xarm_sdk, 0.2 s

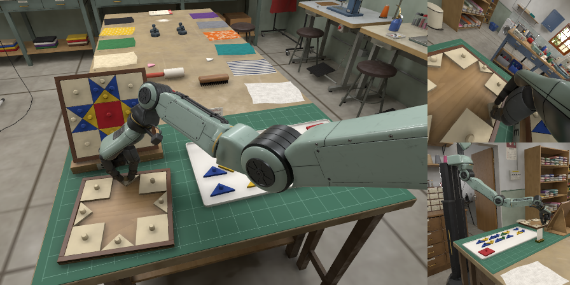R 798 131 34, 0 0 -100, 56 83 0, 3, tips 19 40 149, 21 71 151, 8 54 76, -14 51 67. Base. Camera 245 339 583, 53 -57 -63, -73 -69 0
arm.set_servo_cartesian([797.6, 130.8, 34.0, -179.9, 0.1, 146.2])
arm.set_gripper_position(22)
arm.move_thumb(19.4, 40.4, 148.9)
arm.move_index(21.4, 70.7, 151.1)
arm.move_middle(8.3, 54.4, 75.7)
arm.move_ring(-13.8, 51.5, 67.0)
base.move(0.0, 0.0, 0.0)

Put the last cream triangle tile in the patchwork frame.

arm.set_servo_cartesian([797.7, 130.9, 33.0, -179.8, 0.1, 146.1])
arm.set_gripper_position(29)
arm.move_thumb(19.4, 39.4, 147.9)
arm.move_index(21.4, 71.7, 150.0)
arm.move_middle(8.3, 54.0, 75.9)
arm.move_ring(-13.8, 51.5, 66.9)
